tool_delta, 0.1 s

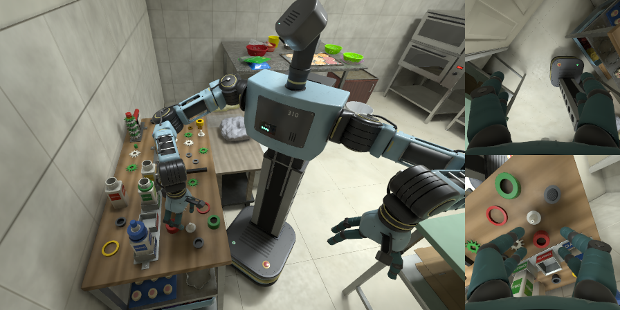R -145 650 404, 0 100 1, -34 1 -94, 52, tips 19 -34 131, 19 34 131, -19 34 131, -19 -34 131. L 330 488 226, 0 100 0, -83 0 56, 112, tips 19 66 131, 19 -66 131, -19 -66 131, -19 66 131. Base. Camera 1628, 3 66 75, 100 -5 0

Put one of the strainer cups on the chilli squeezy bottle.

R553518536499500510501i500501500m500501500r500500500 L500500500500500500500 B500500500
